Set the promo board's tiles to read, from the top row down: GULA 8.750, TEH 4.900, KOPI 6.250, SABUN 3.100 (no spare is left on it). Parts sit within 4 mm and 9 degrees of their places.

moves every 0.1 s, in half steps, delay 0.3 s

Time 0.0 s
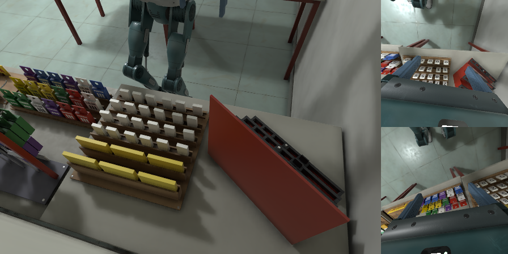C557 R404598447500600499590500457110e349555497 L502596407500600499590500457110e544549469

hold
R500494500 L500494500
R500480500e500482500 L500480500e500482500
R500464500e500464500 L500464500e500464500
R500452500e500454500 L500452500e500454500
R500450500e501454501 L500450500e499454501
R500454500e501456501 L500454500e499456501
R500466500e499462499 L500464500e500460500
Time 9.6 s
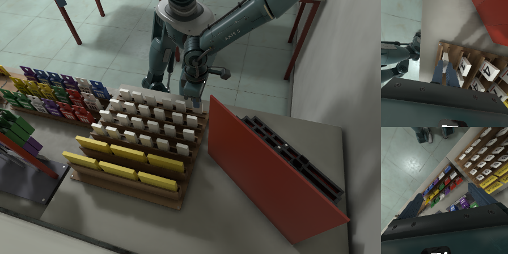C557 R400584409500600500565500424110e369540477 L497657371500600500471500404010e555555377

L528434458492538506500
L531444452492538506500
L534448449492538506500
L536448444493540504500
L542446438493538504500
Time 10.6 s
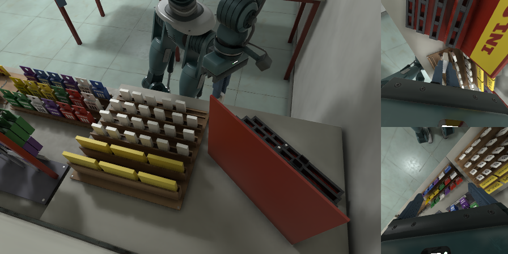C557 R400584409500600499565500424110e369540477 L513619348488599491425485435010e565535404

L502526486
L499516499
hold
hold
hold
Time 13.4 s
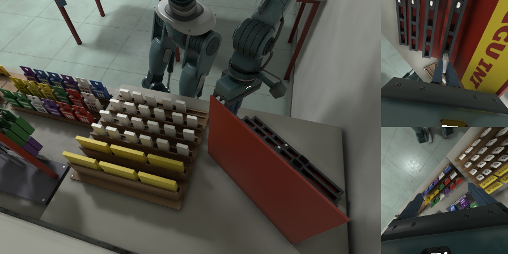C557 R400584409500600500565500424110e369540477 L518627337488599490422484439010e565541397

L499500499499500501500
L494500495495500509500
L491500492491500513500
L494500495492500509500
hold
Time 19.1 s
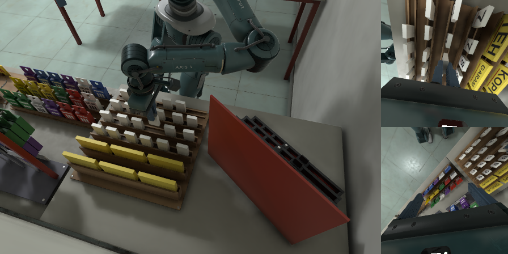C557 R400584409500600500565500424110e369540477 L463644351500600499471499404010e536601367

L547462497499514501500
L547462497496516502500
L555460497496518502500e533330547
L565460498496520504500e530362567
L576456495495524506500
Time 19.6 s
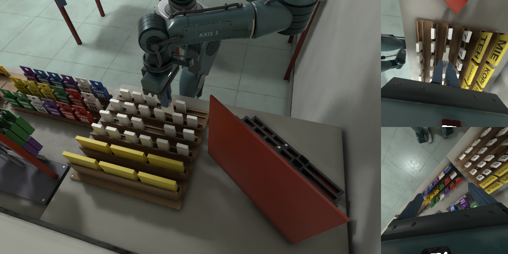C557 R400584409500600500565500424110e369540477 L477629350499600498461497408010e549575369

L589454490493530504500
L596450486493532504500
L596450480493534504500
L594450470494532503500
L589450460494530503500
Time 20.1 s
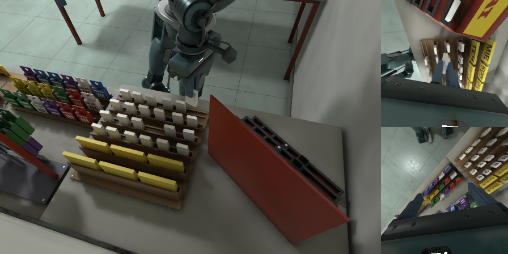C557 R400584409500600500565500424110e369540477 L496617349494600493442491419010e559540388

L580458449496524502500
L569474441497518500500
L553506440497512500500
L535546448
L519572463
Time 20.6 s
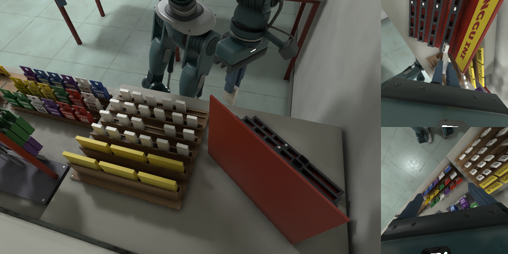C557 R400584409500600499565500424110e369540477 L519605339488599490424485437010e567538405

L505580477
L498568487
L497546494
L496524499
L499510501
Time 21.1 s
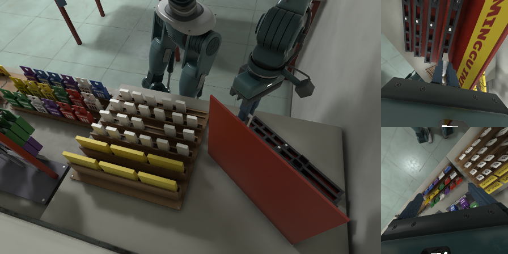C557 R400584409500600499565500424110e369540477 L526619329487599490422484440010e567544398

hold
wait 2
L499500499
L500504497
L500508497
L500510497
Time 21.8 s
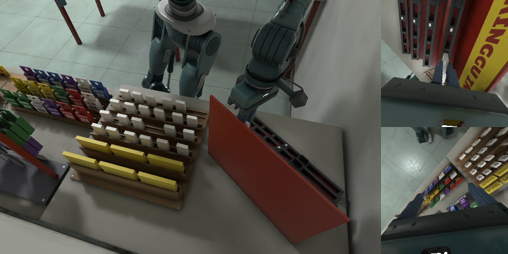C557 R400584409500600500565500424110e369540477 L525624328488599490422484440010e567546396

L499510499
L500512500
L500512500
L500512500
L500508500
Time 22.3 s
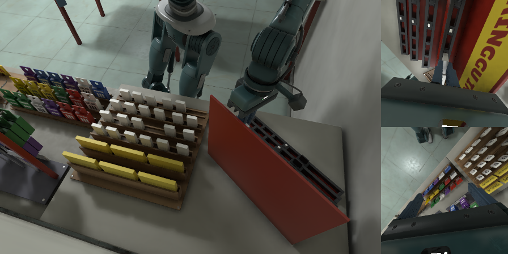C557 R400584409500600500565500424110e369540477 L525626328488599490422484440010e567546395

hold
L500504500500502500510
L500504500500502500508
hold
hold
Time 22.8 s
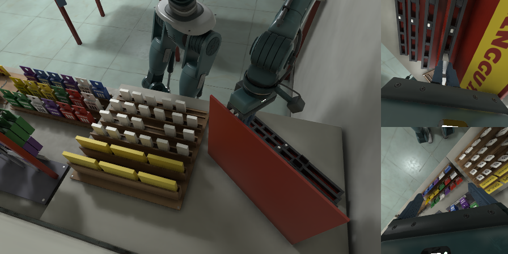C557 R400584409500600499565500424110e369540477 L525628328488599489422484439010e566547394

L497498497497500503500
L491498495492500512500
L491498495491500513500
L497500497
hold
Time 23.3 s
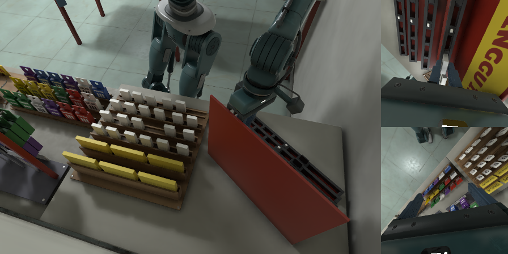C557 R400584409500600500565500424110e369540477 L525628327487599489422483440018e566547394

hold
hold
L501488501500500500509
L502474507
L499464524
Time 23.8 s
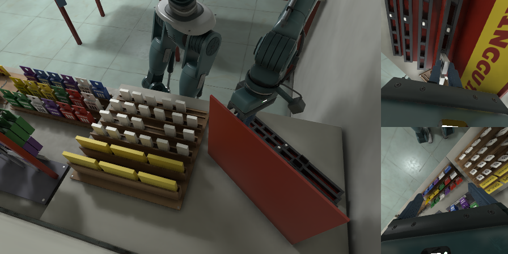C557 R400584409500600500565500424110e369540477 L524628327481597485423476441018e568547396

L494464547
L482476571501496499500
L467490587504490498507e499458545
L446500578506484497500
L428504553508478494500
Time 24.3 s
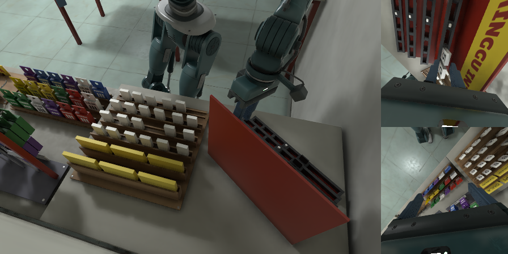C557 R400584409500600500565500424110e369540477 L524622332481597485423476441027e569544402

L416508522511472494500
L412508497511468494500
L412506480511466494500
L416506470512464493500
L418508464511466494500
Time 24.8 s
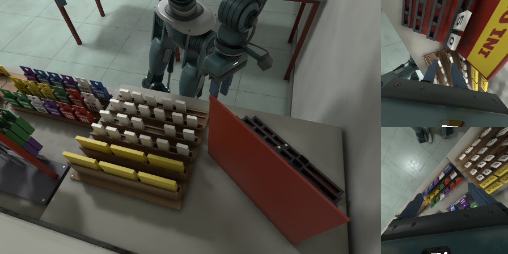C557 R400584409500600500565500424110e369540477 L509621348488598487433482428034e565537402

L418512462510468493500
L430520467508474494500
L444530472506478497500
L448534476504482498500e442654462
L448552479503488497500e440612474
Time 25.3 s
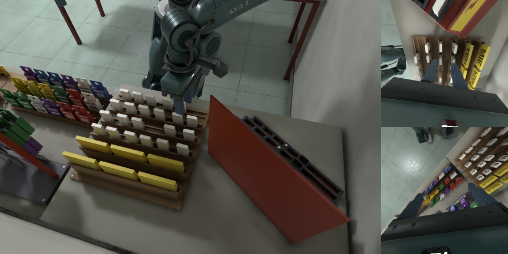C557 R400584409500600499565500424110e369540477 L486623340497600495457495410034e554555375

L450574480501494499500e446576482
L464586486
L481580491
L494560497
L499540499
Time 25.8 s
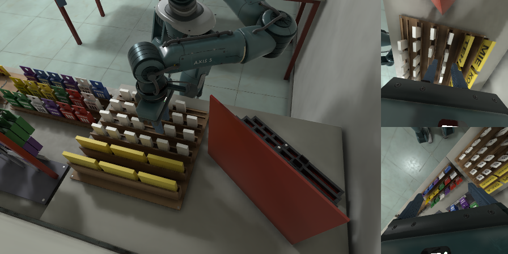C557 R400584409500600499565500424110e369540477 L473635334500600500471500404034e540590366

L500520500
L500508500
hold
hold
L500506503
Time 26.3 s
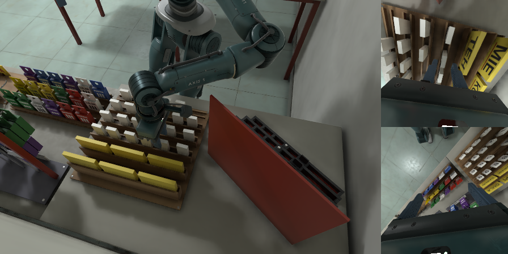C557 R400584409500600499565500424110e369540477 L470650333500600500471500404034e538596366

L500512503
L502520504
L500524503
L501520501
L500512500
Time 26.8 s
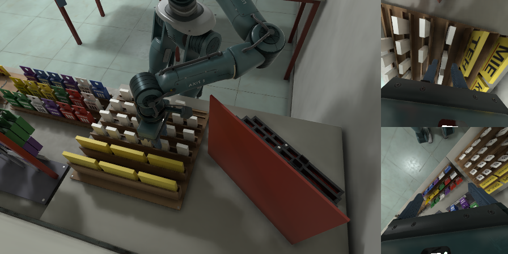C557 R400584409500600500565500424110e369541477 L470651333500600500471500404034e538596366

L501506499
hold
hold
L500500500500498500466
hold
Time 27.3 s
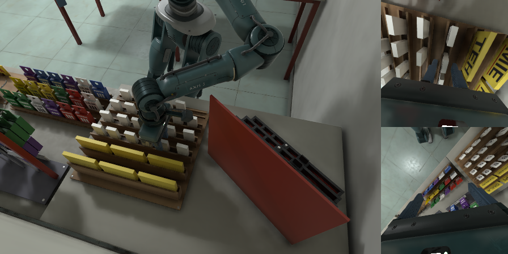C557 R400584409500600500565500424110e369541477 L470655333500600500471500404034e538598367

hold
hold
hold
hold
hold
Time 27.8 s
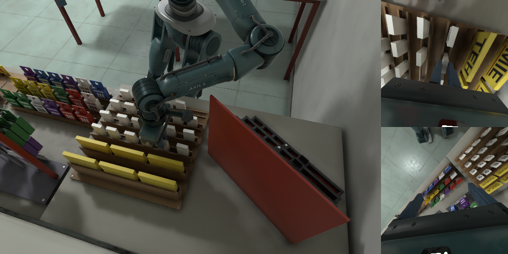C557 R400584409500600500565500424110e369541477 L470655333500600500472500404011e538598367

hold
L500486500
L500466500
L503434500
L507410504500502500500
L519398509500504500500
L532394513500506500500
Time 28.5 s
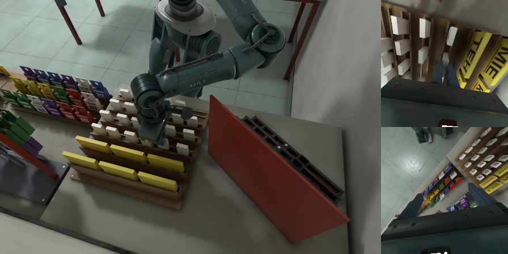C557 R400584409500600500565500424110e369541477 L470651333500600500472500404010e538597366

L550402520499512501500
L565412528497520503500
L573432533494524503500e573328563
L576448536496524504500e561348582
L586460534496526504500e555380599
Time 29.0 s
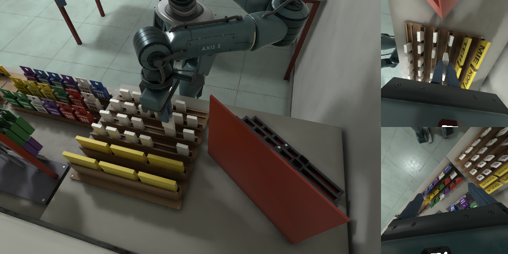C557 R400584409500600500565500424110e369541477 L479625337499600498465498406010e546581367

L596464532496530504500
L604464521495532506500
L608462505493534504500
L603462478493532504500
L592464452494530503500
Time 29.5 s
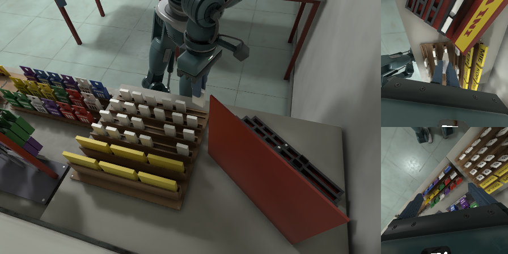C557 R400584409500600500565500424110e369540477 L501612346494600494443492418010e562544390

L581472428496526502500
L571486413497520500500
L555516415497512500500
L540554425
L521578446497502497500
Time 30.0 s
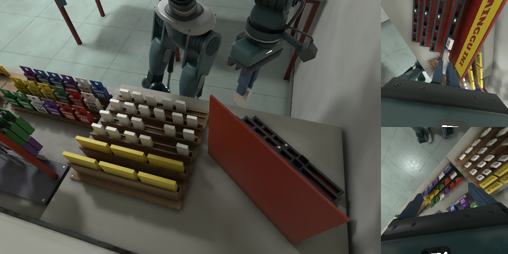C557 R400584409500600499565500424110e369540477 L526603335488599491424485436010e570542405

L506584464
L497570483
L494548492
L497526497
hold
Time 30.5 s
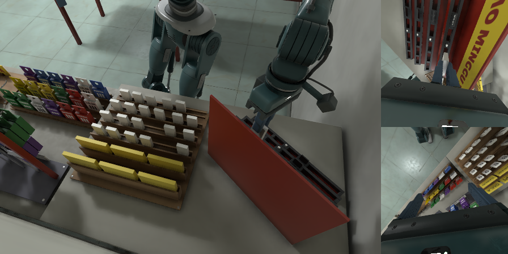C557 R400584409500600499565500424110e369540477 L533619320488599491422485440010e568550394

hold
hold
L499500499
L499504499
L499510499
L499512499
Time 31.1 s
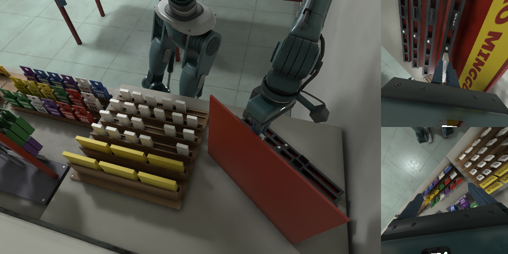C557 R400584409500600500565500424110e369540477 L532624319488599490422485440010e567552392

L499512499
L499512499
L500512500
L500500500
hold
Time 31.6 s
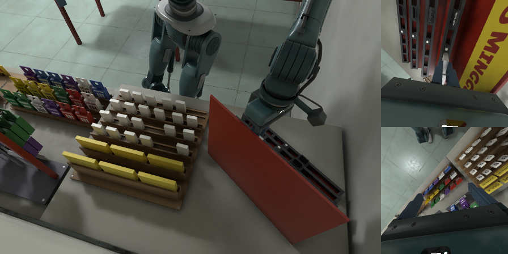C557 R400584409500600500565500424110e369540477 L532626319488599490422484440010e566552391

hold
hold
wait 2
L500490500
L501482501
hold
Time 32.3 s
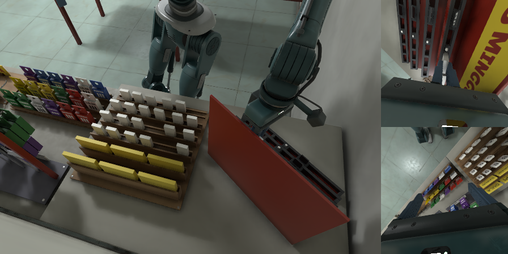C557 R400584409500600500565500424110e369540477 L532626319488599490422484440010e566553391

L501496501
hold
hold
L500498500
hold
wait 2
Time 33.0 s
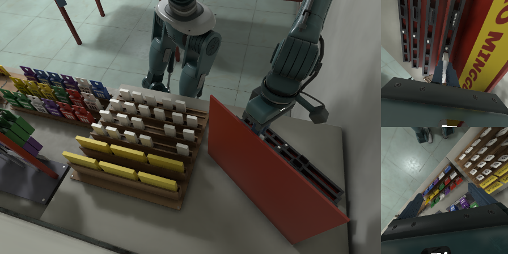C557 R400584409500600500565500424110e369540477 L532624319488599490422485440010e567552392

L499502501
L497504503
L496508502
L497510500
L499512501
L499512501
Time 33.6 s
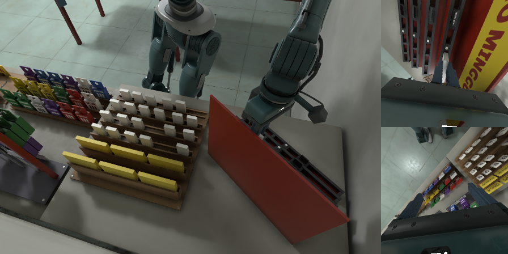C557 R400584409500600500565500424110e369540477 L532624320488599490422485440010e567552392

L497514503
L497514503
L497510503
L497506503
L497504503501502501510
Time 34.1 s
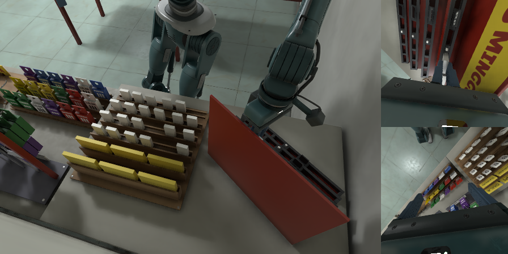C557 R400584409500600500565500424110e369540477 L532627319488599489422484440010e567552391

L497504503501502501508
hold
hold
L497500497499500504500
L491500495492500512500
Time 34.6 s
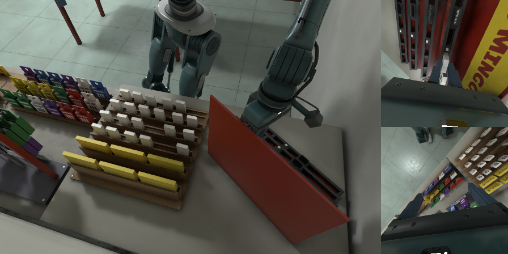C557 R400584409500600500565500424110e369540477 L531628319488599490422484440018e567553391

L491498492491500513500
L496498496
L499500499499500501500
L500500500
hold
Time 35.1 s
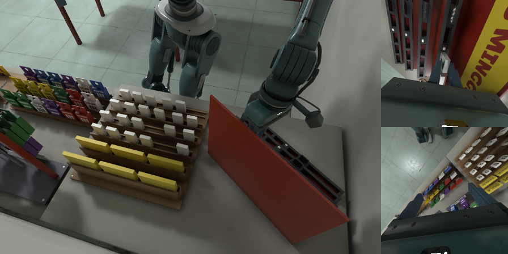C557 R400584409500600500565500424110e369540477 L530628318481597485423476441018e568553393

hold
L501488501500500500509
L502474507
L499462524
L491460544500500500507
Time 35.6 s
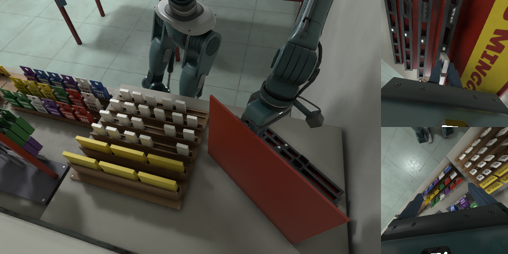C557 R400584409500600500565500424110e369540477 L530628318481597485423476441018e568553393

L477470569500498500500
L463488589503494500500
L454502596504488498500
L448510594507482496500
L430512574510476495500
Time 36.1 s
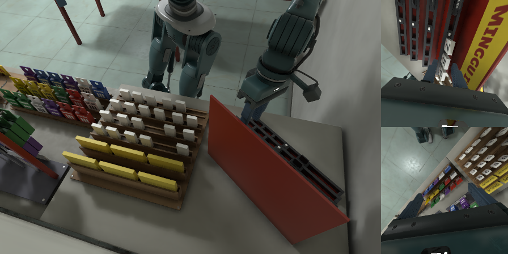C557 R400584409500600500565500424110e369540477 L527620330481597485424476440034e570548401

L414514551511472494500
L400518524511468494500
L398518503511466494500
L398514486512466493500
L399514476511466494500
